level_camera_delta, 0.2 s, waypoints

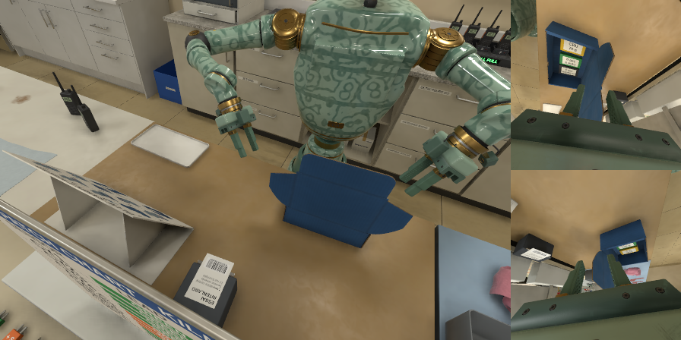R 0 519 586, 40 76 -51, 67 14 73, 42. L 372 442 399, -46 88 -5, -20 -16 -97, 41. Base. Camera 717, 3 72 70, 100 -4 0

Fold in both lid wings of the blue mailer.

R504498502500500500500 L504499501500500501500 B474513556
